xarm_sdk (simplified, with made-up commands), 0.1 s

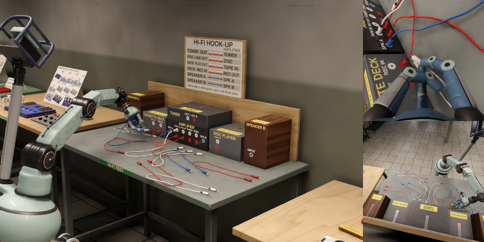R 655 92 51, 16 -69 -70, -14 69 -71, 13, tips 0 27 100, 6 -2 141, -9 1 142. Base. Camera -935 -1950 745, 66 71 -24, 73 -68 0
arm.set_servo_cartesian([655.0, 92.5, 50.7, -134.6, 0.6, -167.5])
arm.set_gripper_position(77)
arm.move_thumb(0.0, 27.2, 99.9)
arm.move_index(6.1, -2.3, 140.6)
arm.move_middle(-9.4, 0.8, 142.2)
base.move(0.0, 0.0, 0.0)

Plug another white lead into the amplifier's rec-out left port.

arm.set_servo_cartesian([646.1, 75.1, 85.2, -134.3, -1.3, -160.7])
arm.set_gripper_position(69)
arm.move_thumb(0.0, 27.3, 99.8)
arm.move_index(-8.6, -3.0, 132.2)
arm.move_middle(3.9, -1.4, 134.7)
base.move(-0.2, 0.0, 0.0)
